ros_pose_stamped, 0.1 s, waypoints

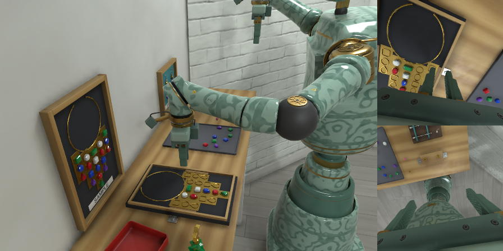R 334 -100 301, 0 0 -100, 0 -100 0, 110. L 500 424 61, -1 0 -100, 14 -99 -1, 22. Base. Camera 301 1080 558, 23 -84 -49, -97 -25 -4
right_pose: {position: {x: 0.3336, y: -0.0998, z: 0.3006}, orientation: {x: 1.000, y: 0.001, z: -0.001, w: 0.001}}
right_gripper: {position: 0.1100}
left_pose: {position: {x: 0.4996, y: 0.4242, z: 0.0606}, orientation: {x: -0.998, y: -0.068, z: 0.006, w: 0.003}}
left_gripper: {position: 0.0220}
base: {forward: 0.0000, left: 0.0000, turn_left: 0.000}

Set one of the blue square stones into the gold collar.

right_pose: {position: {x: 0.3336, y: -0.0998, z: 0.3006}, orientation: {x: 1.000, y: 0.001, z: 0.000, w: 0.000}}
left_pose: {position: {x: 0.5658, y: 0.2830, z: 0.0530}, orientation: {x: -0.985, y: -0.172, z: 0.006, w: 0.003}}
base: {forward: 0.0003, left: -0.0003, turn_left: 0.000}
